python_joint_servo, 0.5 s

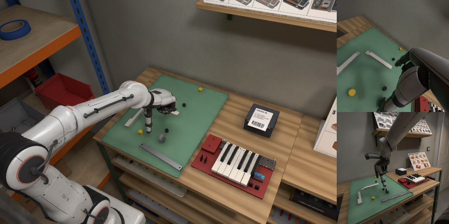R joints 1 -15 130 -13 31 -1, 537 9 990, 3 0 -100, 100 -7 3, 99, tips 21 -16 175, 21 148 176, 9 62 105, -14 57 94, -30 56 84. Torso joints 443. Base. Camera -86 -450 1801, 58 38 -71, 47 -88 -9
arm.servo_j([0.009, -0.260, 2.268, -0.222, 0.535, -0.012])
arm.gripper.move(0.099)
arm.move_thumb(0.021, -0.016, 0.175)
arm.move_index(0.021, 0.148, 0.176)
arm.move_middle(0.009, 0.062, 0.105)
arm.move_ring(-0.014, 0.057, 0.094)
arm.move_little(-0.030, 0.056, 0.084)
torso.move(0.443)
base.move(0.000, 0.000, 0.000)

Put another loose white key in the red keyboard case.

arm.servo_j([-0.318, -0.148, 2.195, -0.641, 0.593, 0.597])
arm.gripper.move(0.100)
arm.move_index(0.021, 0.148, 0.177)
arm.move_ring(-0.014, 0.057, 0.093)
arm.move_little(-0.030, 0.056, 0.085)
